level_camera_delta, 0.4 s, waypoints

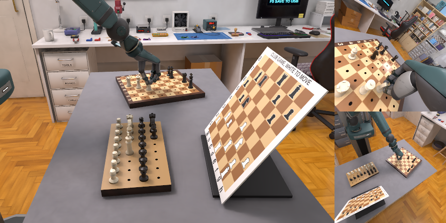R -67 366 958, 0 100 0, 89 0 45, 0, tips 15 38 124, 23 55 127, 6 46 121. Camera 1274, 0 46 89, 100 0 0

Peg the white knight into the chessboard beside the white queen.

R500501500500500500503t500496500i502503500m500504501
